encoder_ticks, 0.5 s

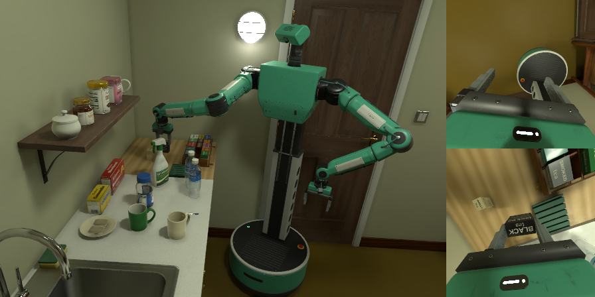R joints 80 -4 105 94 92 72 74, 430 -609 1070, -17 -5 -98, -26 96 0, 59. L joints 53 60 -116 119 -144 55 -98, 290 300 882, 0 0 -100, 0 -100 0, 110. Torso joints 892. Base. Camera 1778 488 1804, -81 -42 -41, -48 87 6
2955,2003,3246,3122,3093,2865,2892,59,2649,2735,724,3407,406,2676,935,110,892,0,0,2048

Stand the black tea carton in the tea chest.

2979,1967,3290,3271,3113,2900,3170,51,2649,2735,724,3407,406,2676,935,110,892,0,0,2048
